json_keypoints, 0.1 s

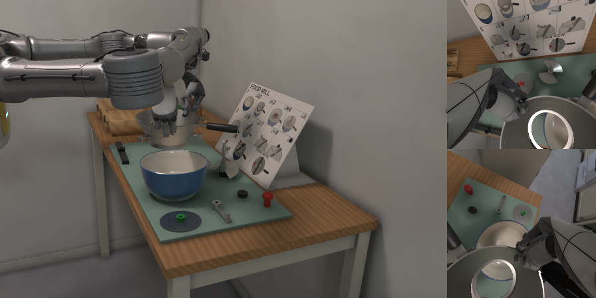R 546 -172 214, 16 52 -84, -23 -80 -55, 0, tips 17 43 134, 26 56 136, 7 56 135, -11 47 61. L 649 -28 214, -46 -30 -84, -70 -46 54, 0, tips 17 -43 134, 25 -57 135, 7 -57 134, -11 -47 61. Base. Camera 220 -1248 560, 40 85 -34, 91 -41 4
{"right": {"points": [526.9, -235.3, 314.8, 548.1, -164.4, 219.7, 543.4, -180.5, 208.8], "thumb": [17.3, 42.8, 133.9], "index": [25.9, 56.0, 136.1], "middle": [6.5, 56.4, 134.6], "ring": [-10.9, 46.8, 60.5]}, "left": {"points": [704.1, 8.0, 314.8, 642.4, -32.5, 219.6, 656.4, -23.2, 208.7], "thumb": [17.4, -43.3, 133.5], "index": [25.4, -56.6, 135.2], "middle": [7.2, -56.6, 134.5], "ring": [-10.8, -46.6, 60.5]}, "base": [0.0, 0.0, 0.000]}

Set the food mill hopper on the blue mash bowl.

{"right": {"points": [510.7, -278.8, 311.6, 536.7, -209.5, 216.7, 530.9, -225.2, 205.7], "thumb": [21.3, 83.8, 110.9], "index": [19.0, 32.7, 124.3], "middle": [5.2, 37.7, 123.5]}, "left": {"points": [703.8, -47.9, 313.1, 640.1, -84.2, 217.6, 654.8, -76.0, 206.8], "thumb": [20.4, -82.3, 111.5], "index": [20.0, -35.7, 124.8], "middle": [4.7, -38.6, 123.5], "ring": [-10.8, -46.7, 60.5]}, "base": [-0.1, 0.0, 0.000]}
